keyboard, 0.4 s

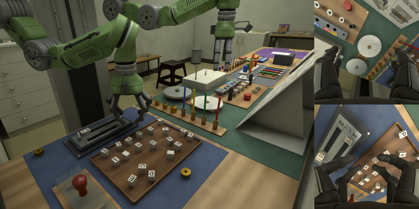R -95 296 491, -2 100 -1, 100 2 1, 46, tips 18 -31 131, 18 31 130, -18 21 147, -18 -21 147. L 242 177 697, 0 100 0, -26 0 -97, 126, tips 18 74 147, 18 -74 147, -18 -74 147, -18 74 147. Base. Camera 1172, -1 45 89, 100 3 0

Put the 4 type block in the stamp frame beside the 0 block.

R> d102 f2 s16 i1 q34
